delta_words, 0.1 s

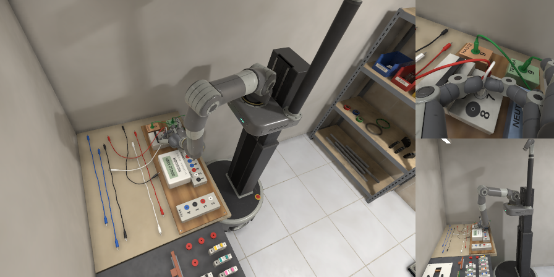R -130 1017 874, -60 41 68, 71 -11 70, 0, tips 0 -15 157, 30 98 175, 0 9 159, -30 98 175. Base. Camera 1952, 8 76 64, 99 -11 0

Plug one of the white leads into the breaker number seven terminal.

R right 2 down 12 near 1 tipright 1 close 1t500507496i500496501m500489494r500496501 B500500500
